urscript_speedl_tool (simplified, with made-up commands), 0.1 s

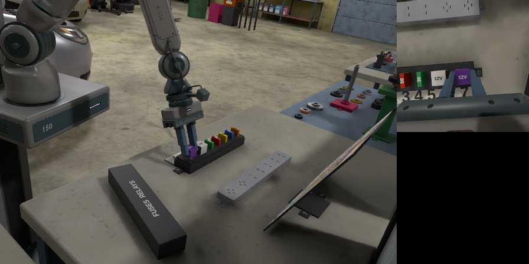R 27 436 780, 28 93 -24, -64 0 -77, 27. Camera 493, 5 44 90, 99 -12 0

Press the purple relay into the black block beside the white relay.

speedl(in_tool([-0.005, 0.000, 0.014, 0.00, 0.00, 0.00]), a=5)
rq_move(255)
